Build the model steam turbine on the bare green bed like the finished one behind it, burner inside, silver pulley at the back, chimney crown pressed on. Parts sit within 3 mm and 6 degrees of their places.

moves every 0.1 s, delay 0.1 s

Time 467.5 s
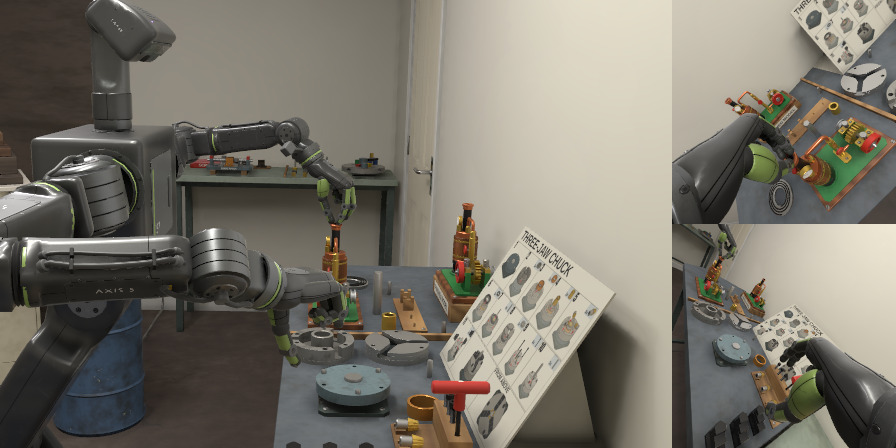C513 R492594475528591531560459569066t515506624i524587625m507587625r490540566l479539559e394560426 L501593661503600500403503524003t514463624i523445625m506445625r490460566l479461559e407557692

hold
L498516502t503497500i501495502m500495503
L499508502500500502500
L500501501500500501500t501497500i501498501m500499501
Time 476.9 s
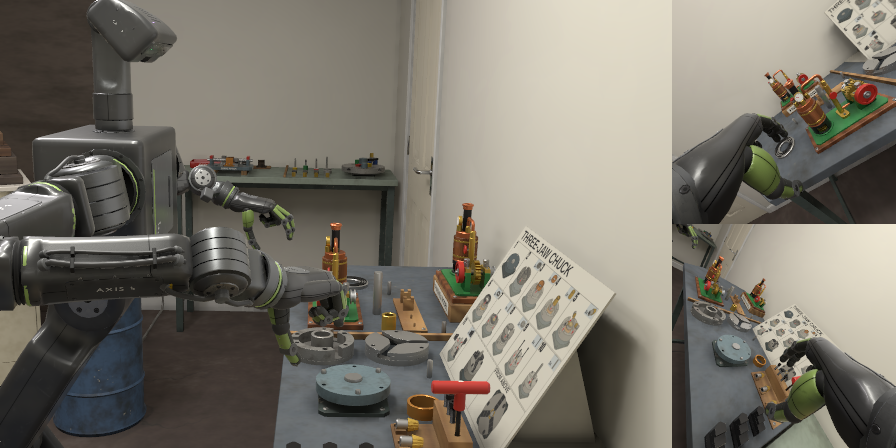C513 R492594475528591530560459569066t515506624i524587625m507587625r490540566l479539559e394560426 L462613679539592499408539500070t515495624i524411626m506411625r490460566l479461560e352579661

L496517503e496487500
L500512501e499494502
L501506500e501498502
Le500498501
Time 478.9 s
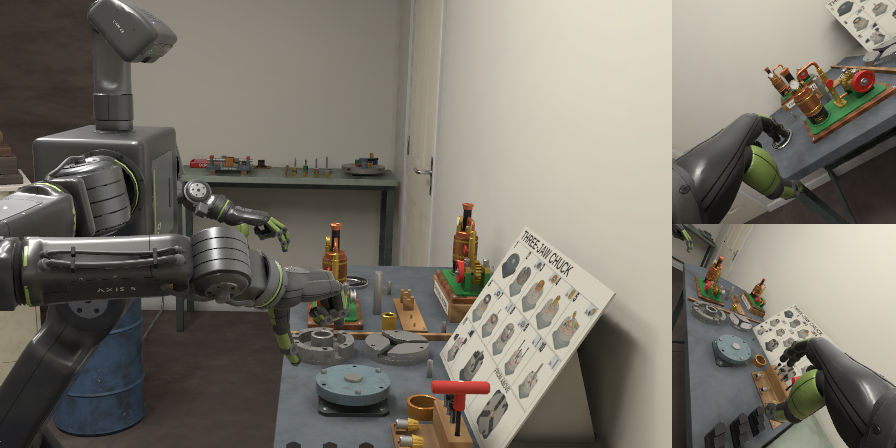C513 R492594475528591530560459569066t515506624i524587625m507587625r490540566l479539559e394560426 L461620680541591500409541500070t515495624i524411626m506411625r490460566l479461560e349573661

done
